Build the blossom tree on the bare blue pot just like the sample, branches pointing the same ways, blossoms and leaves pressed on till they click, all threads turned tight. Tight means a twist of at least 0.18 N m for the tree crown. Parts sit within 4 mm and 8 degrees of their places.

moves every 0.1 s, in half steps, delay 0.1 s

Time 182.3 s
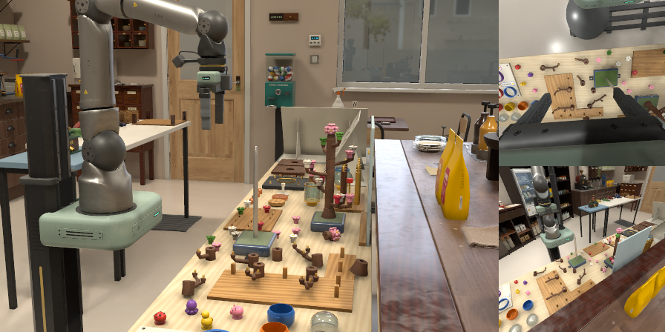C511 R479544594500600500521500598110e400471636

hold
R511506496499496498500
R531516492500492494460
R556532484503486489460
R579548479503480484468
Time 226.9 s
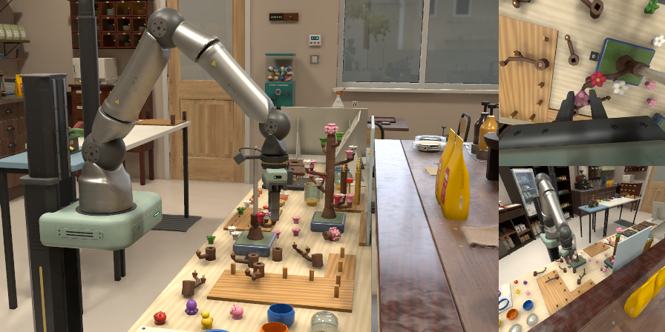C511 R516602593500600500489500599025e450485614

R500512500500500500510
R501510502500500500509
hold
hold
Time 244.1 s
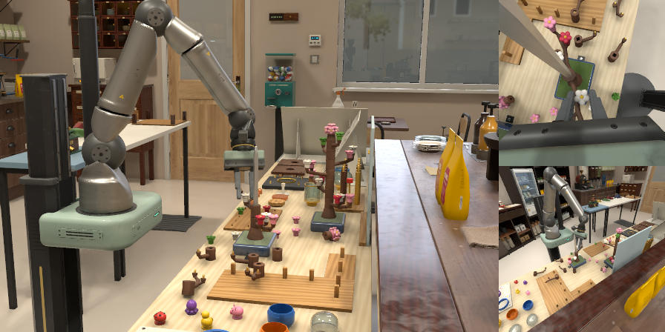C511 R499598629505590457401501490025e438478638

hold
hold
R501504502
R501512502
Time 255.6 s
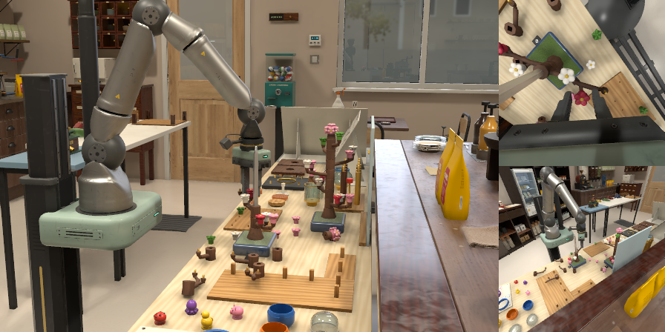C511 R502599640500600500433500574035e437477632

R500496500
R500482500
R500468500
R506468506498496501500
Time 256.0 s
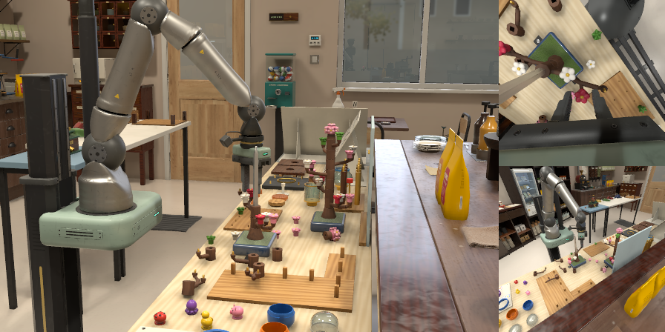C511 R502596640500600500433500574035e436477632

R515478514499492503509
R528506529496482506500
R543536535492474507500
R555560527490470507500
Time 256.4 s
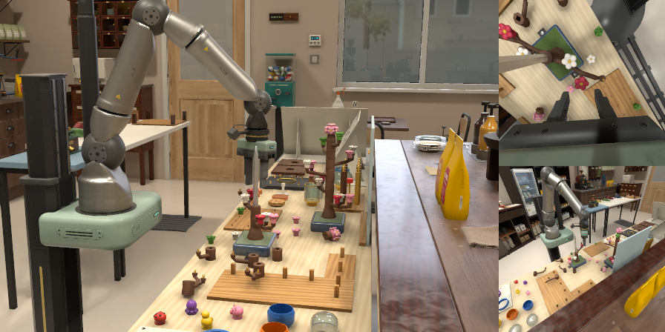C511 R507594644498600497426500567044e437477633

R555570508490468507500
R549578489492468507500
R541578478495470504500
R526566481496478501500
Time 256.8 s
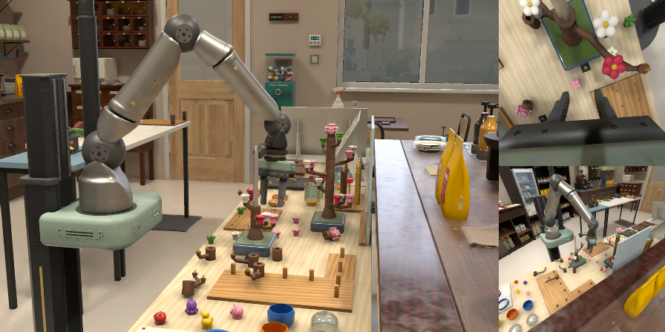C511 R518610645494599489412500547044e457488635

R512548490497490499500
R503526497499496498500
hold
hold
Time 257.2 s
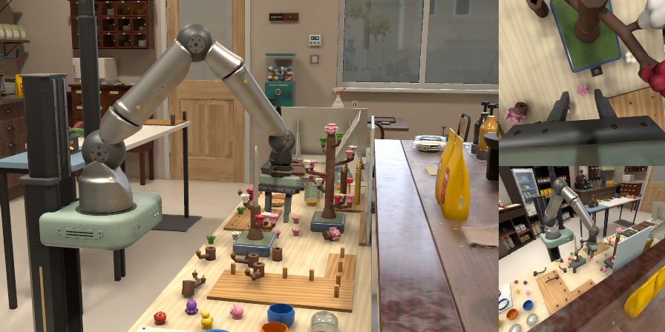C511 R521619643494599487409500540044e465494635

hold
R498516501
R498532501
R498540501
R500540500
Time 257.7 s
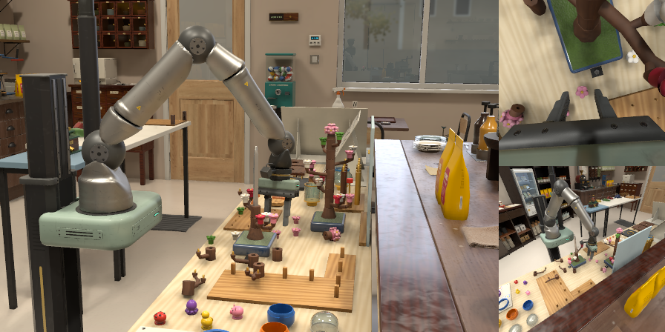C511 R521622643495599487408500540044e467496635

R500534500
R500524500
R500510500
hold
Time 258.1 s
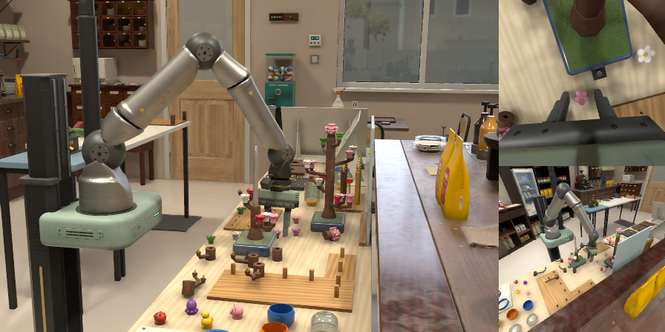C511 R520629643495599487409500540044e470500636

R500500500500500500460
R500500500500500500460
R500500500500500500461
hold
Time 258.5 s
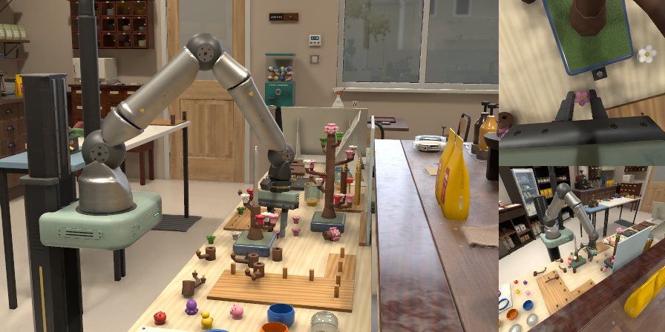C511 R520630643495599487409500540026e471500636

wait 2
R500480500
R499458503
R491432511499494503500
R481416525497484503500
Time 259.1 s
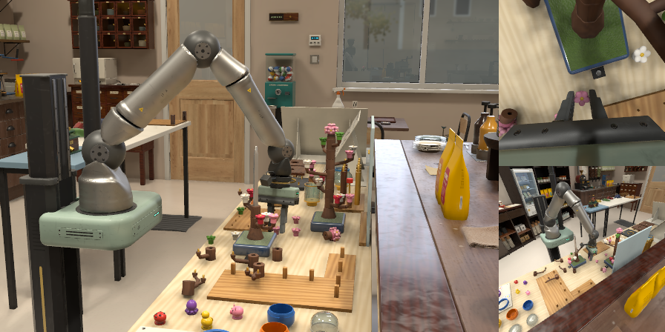C511 R520625643495599487408500540025e468497636

R465412536497476503500
R450416539497470505500
R442418529501464504500
R437418514505464503500
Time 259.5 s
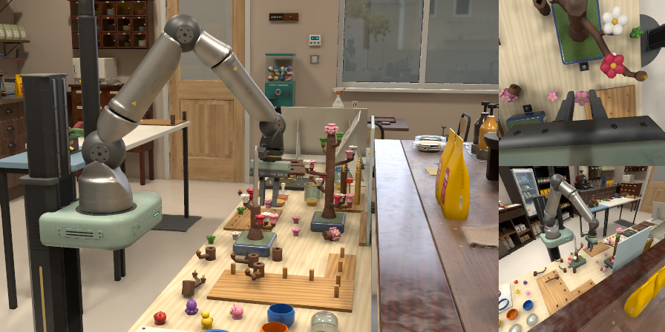C511 R515609649495599485404499527025e455486637

R436422491504466501500
R438430476502466499500
R449450470501474497500
R465472476501484497500
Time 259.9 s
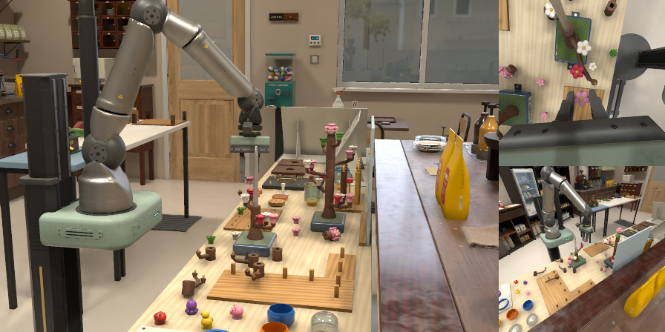C511 R499590649499599486400499497025e433476634

R483488487499492498500
hold
hold
hold
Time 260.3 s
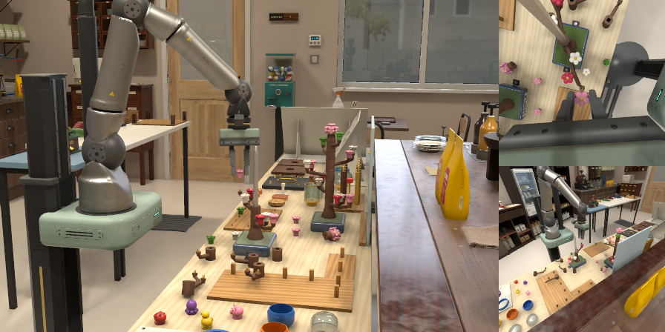C511 R494586646502599486401501489025e424473634

R500514500
R500528500
R500534500
R500532500
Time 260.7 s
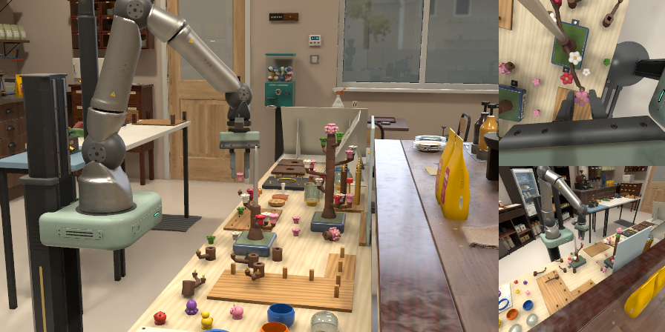C511 R494589646502599486401500489025e426474634

R500528500
R500524500
R500522500
R500520500
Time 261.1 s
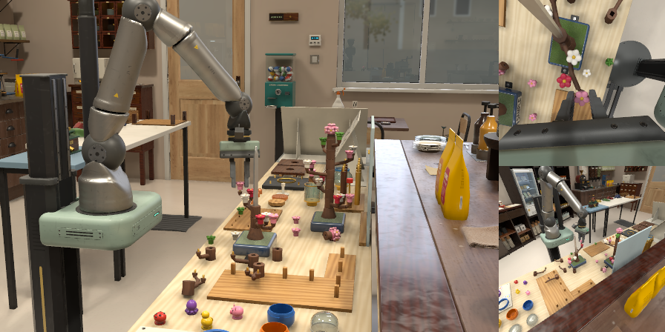C511 R494595646502599486401501489025e431475634

R500518500
R499520498
R499518498
hold
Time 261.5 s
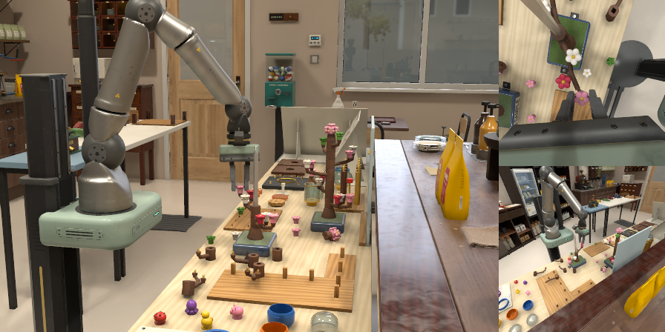C511 R494597646502599486401501489025e433475634

R499506496
R499496496
R499488498501500502500
R501482497
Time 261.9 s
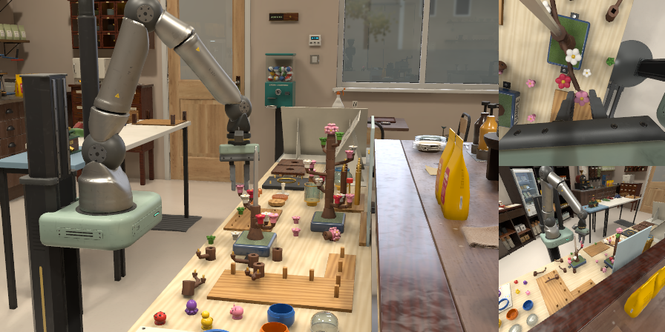C511 R494597646502599486401501489025e432475634

R500486500
R500494500
hold
hold
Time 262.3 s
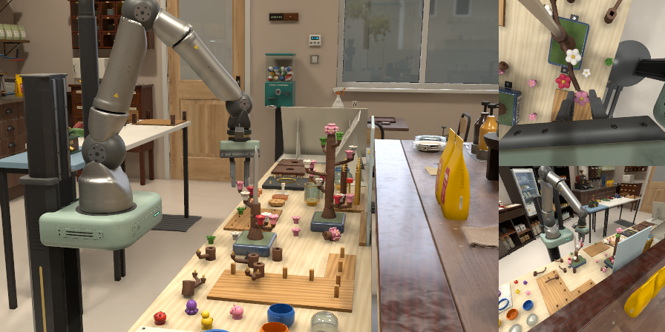C511 R494594646501599487401500489025e430475634

R500506500
R500512500500500500510
R500510500500500500509
hold
hold
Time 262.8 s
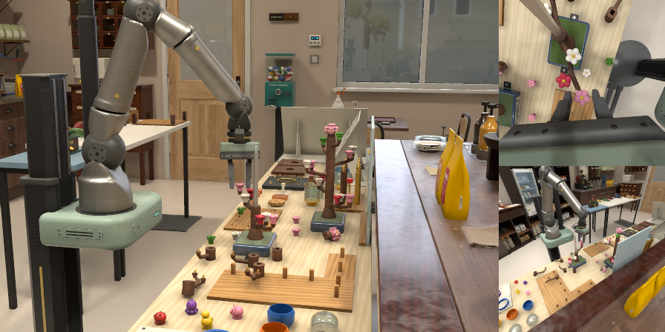C511 R494596646501599486401500489034e431475634

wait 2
R500498500
R500484500
R501466497
R506460494496506501500
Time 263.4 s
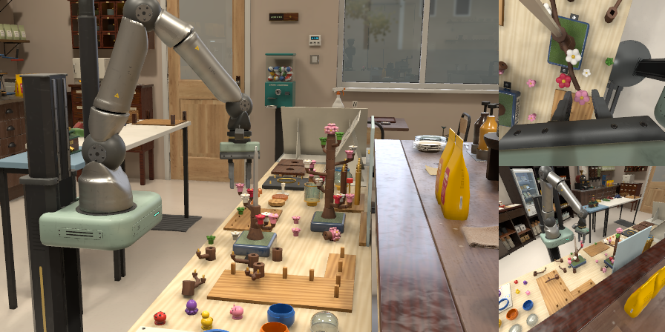C511 R494595646501599486401500489034e430475634

R513464488495514504510
R521478481492524507500
R525490473490530509500
R529500472488534510500
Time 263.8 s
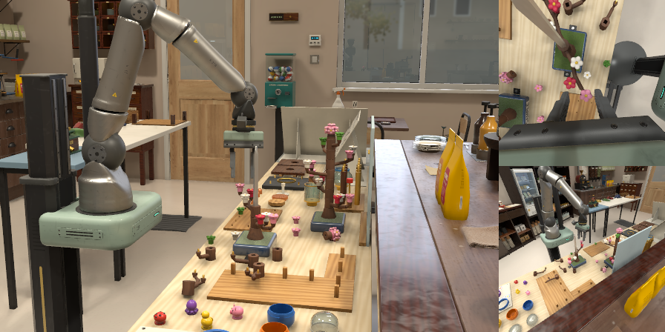C511 R497587643497598483400497500044e429475634

R528504470488534510500
R530506469488534510500
R530508469488534510500
R528512470488534510500
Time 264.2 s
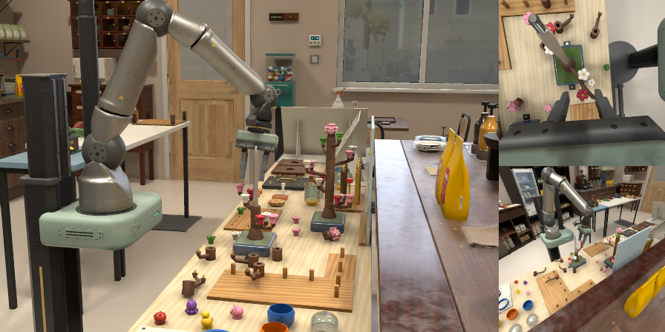C511 R503587637484596477404491526044e441479633

R528512470488534510500
R526512471488534510500
R524514471488534510500
R524516471488534510500
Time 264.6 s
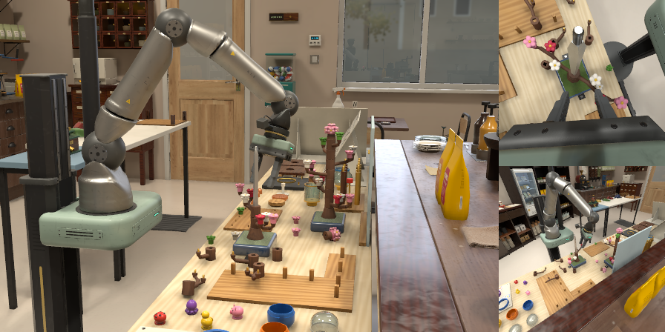C511 R510590630470592475415487551044e453485632

R524516469488534510500
R523518467488532510500
R521518468491532511500
R519518469491534511500
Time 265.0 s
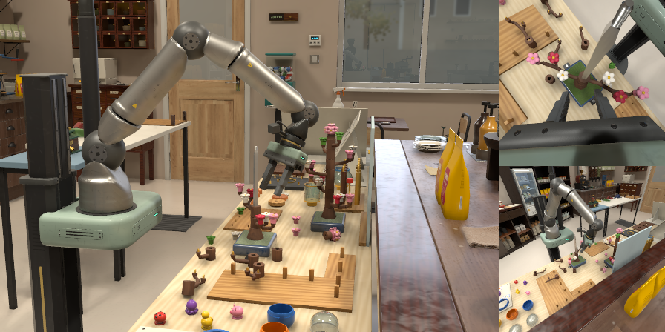C511 R515593624457587476432486572044e464494631

R517520469491534511500
R516522472492534513500
R516522470492534513500
R512524467492534513500
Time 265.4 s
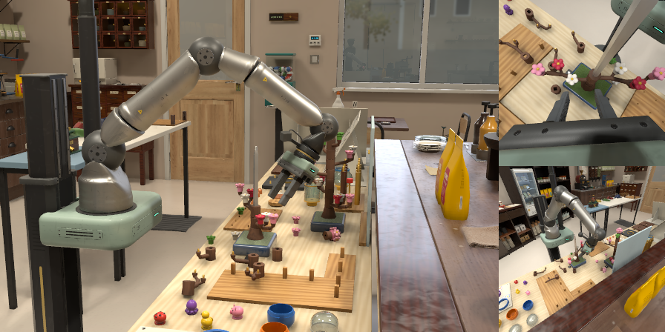C511 R519597618445582483452486587044e474504628

R511526467491534511500
R511528467491534511500
R509530468491534511500
R506532467492534513500
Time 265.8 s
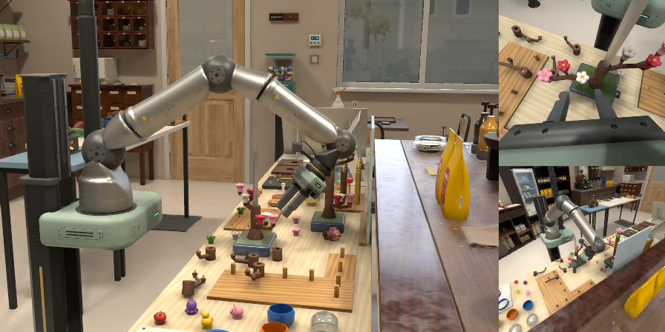C511 R522603610433574495481490598044e483516623

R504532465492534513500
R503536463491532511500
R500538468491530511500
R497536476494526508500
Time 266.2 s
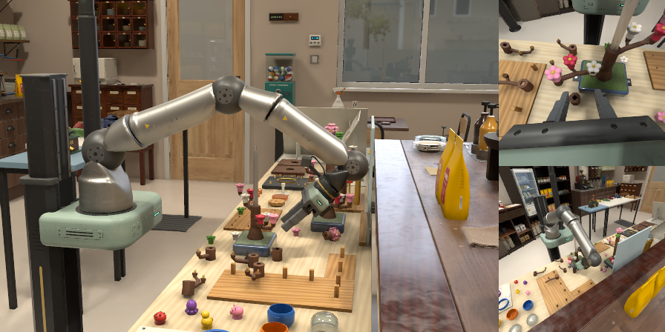C511 R523609603427568507504495600044e488528617

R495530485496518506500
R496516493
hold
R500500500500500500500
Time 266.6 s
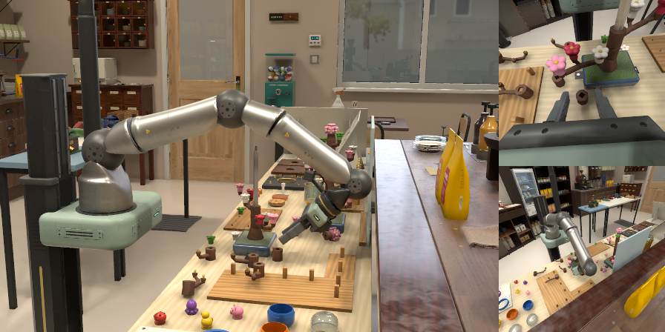C511 R522617598425564516521500598044e490536612

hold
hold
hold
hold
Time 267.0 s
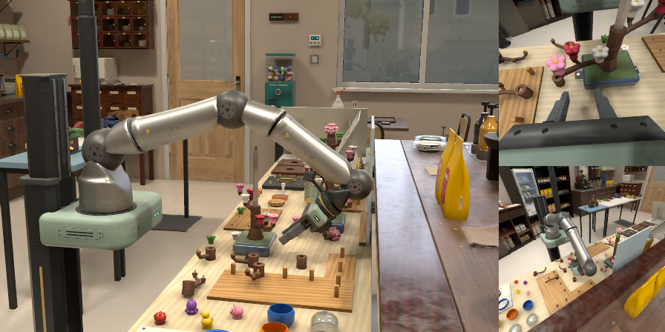C511 R522617598425564516521500598044e490536612

hold
R506496486500498494500
R514494470500496485500
R520494452498494473500
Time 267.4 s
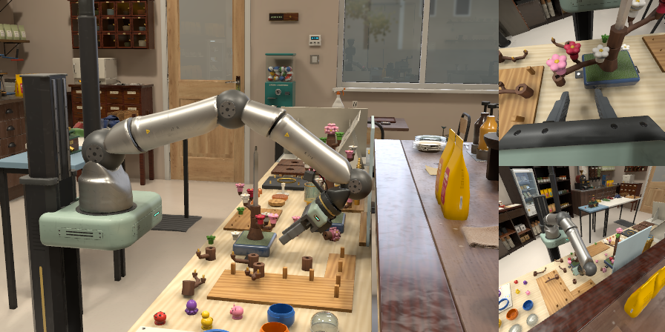C511 R523616597426566516521500598044e490535612

R527496439497492465500
R531496433499492463500
R534496435499492463500
R534496437498494461500
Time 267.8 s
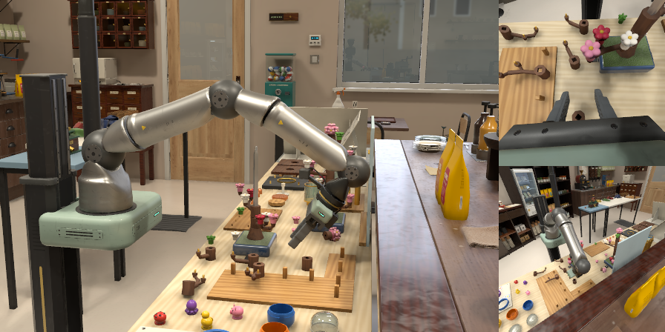C511 R528615585443581512515497599044e486528607

R534496437496494461500
R535496438496496461500
R534496441495496459500
R532494442495496459500
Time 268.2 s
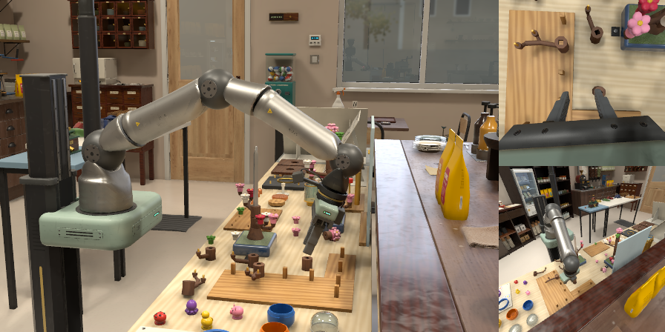C511 R536615571468595508509495599044e480521601

R532494443496498461500e473472481
R531494446496498461500e472476479
R531494446494496462500e468478472
R530492444496496461500
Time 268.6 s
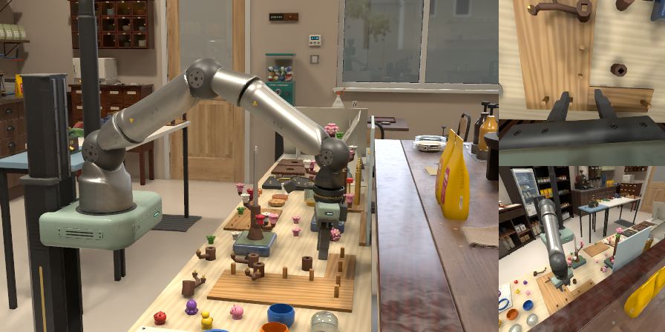C511 R543613559498600504506496600044e474515596

R531492446496498461500
R531492446496498461500
R531492446498496461500
R530492444498498461500
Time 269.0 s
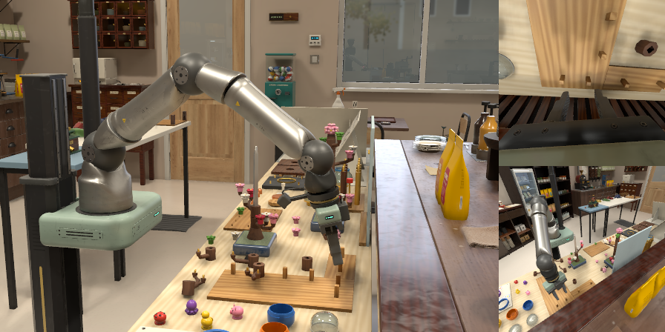C511 R550612547526596502502498600044e467513588

R530492444497498459500
R532494443497498459500
R530496444499498463500
R526500456499498471500
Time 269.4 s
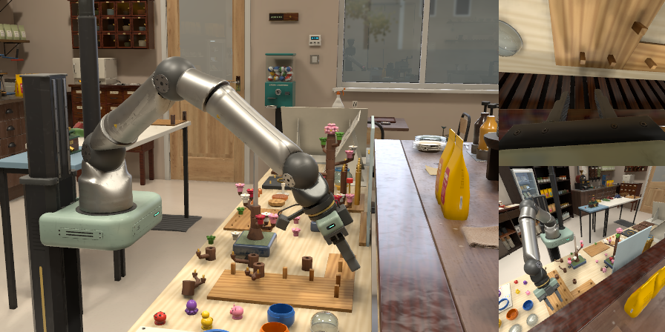C511 R557610534554584501500499600044e458516574

R520504471500500479500
R512504486498500488500
hold
hold
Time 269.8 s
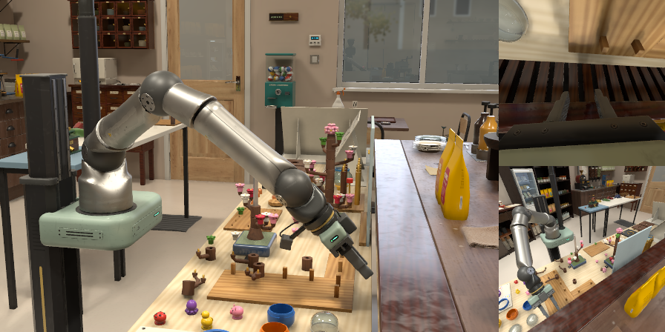C511 R561610527567575500499500600044e453523565

hold
R497498505499496504500
R494496514499490511500
R491496524495484518500
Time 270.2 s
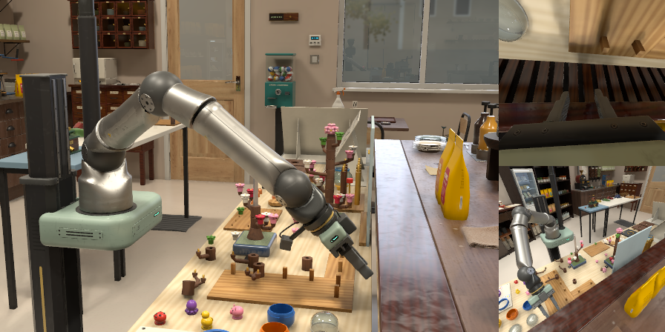C511 R561610527566575501498501600044e453522565

R487500531493480523500
R484502535491476526500
R482502535492476528500
R482504537490476526500
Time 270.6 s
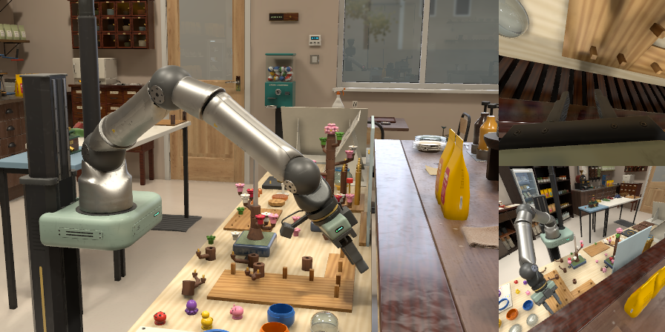C511 R559610534553585506483504598044e458519571

R484504536487476525500
R482504535487476525500
R481504538487476525500
R479506540486476523500
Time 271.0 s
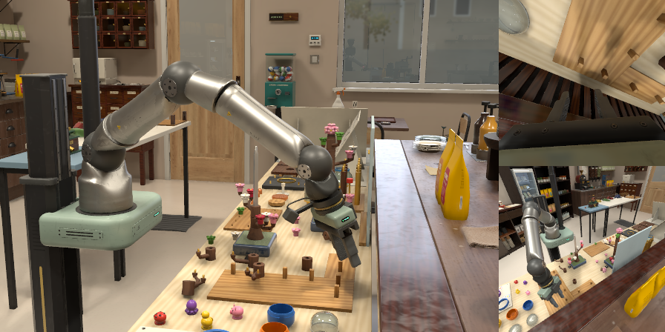C511 R555611542534594506464507593044e464517579

R479506540485476524500
R480506542485476524500
R480506544484476522500
R480506542481476521500
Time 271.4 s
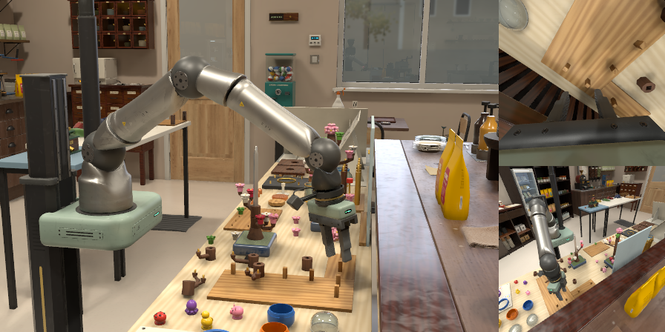C511 R550612551516599500446509584044e468514588

R480506542481476521500
R482506542481478521500
R484506541479478521500
R483504539479476521500
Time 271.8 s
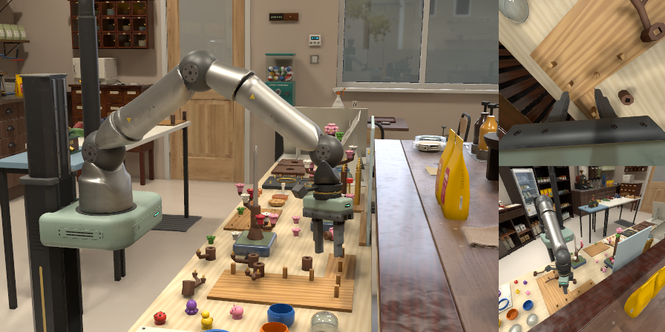C511 R546613560502599487430511571044e472511598

R484504536479476519500
R486504536479478519500
R489504537477478520500
R488502535476478518500
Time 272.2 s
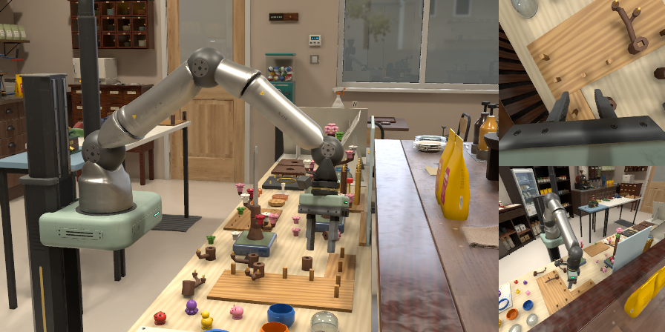C511 R542614568491595471417509556044e475509609

R488502533476478518500
R489502533476480516500
R491504532474480517500
R491502532473480515500
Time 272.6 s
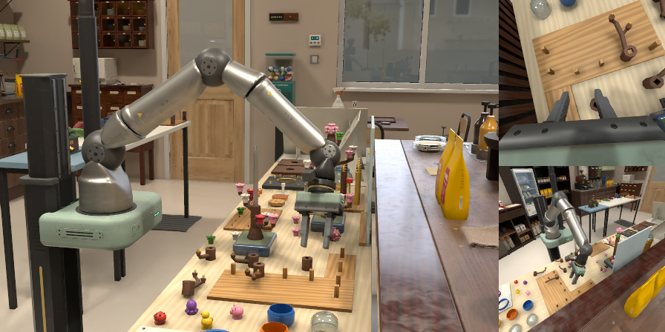C511 R540615576485586452408506540044e478510622

R491502532473478515500
R491502532473478513500
R493504530474480510500
R495506523480486509500
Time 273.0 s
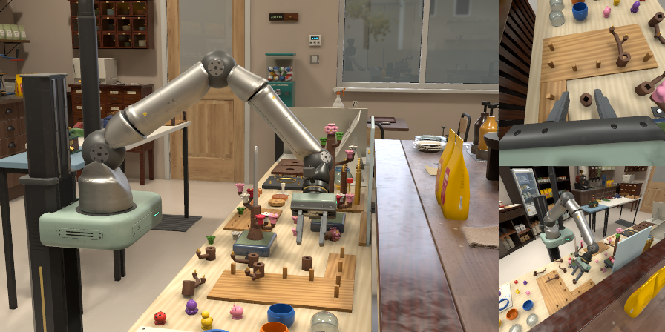C511 R538615583486573433403503523044e480511635

R496508514487490506500
R499504504493494504500
hold
hold
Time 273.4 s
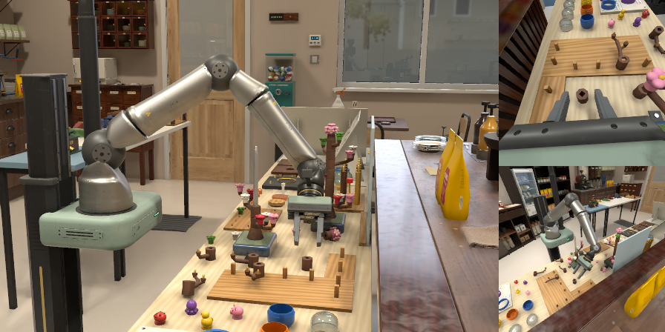C511 R537616586489565425401500515044e481514642

hold
R499520490500498500500
R498538482500494500500
R497548478500494500500
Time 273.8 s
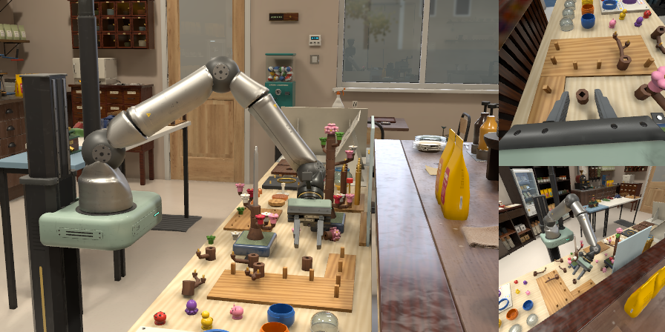C511 R537619585490564424401500513044e482515642

R497546478
R498538482
R499524490
R499510496
